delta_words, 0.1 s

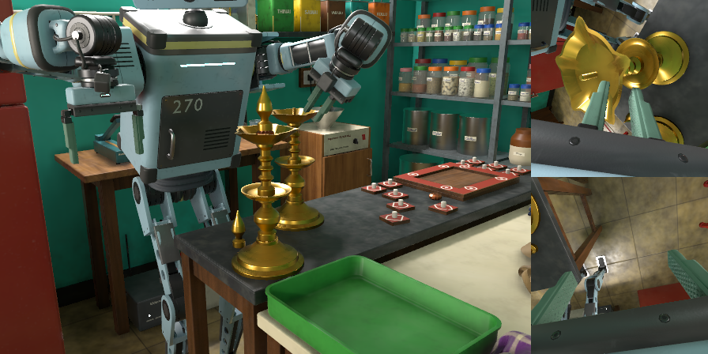R -298 185 872, 0 100 0, -82 0 -57, 110. L 113 159 1162, -47 80 36, 64 59 -49, 25. Base. Camera 449, -1 26 96, 100 2 0

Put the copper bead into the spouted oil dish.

R right 0 L right 22 up 14 near 4 tipnear 1 tipright 1 B500500500
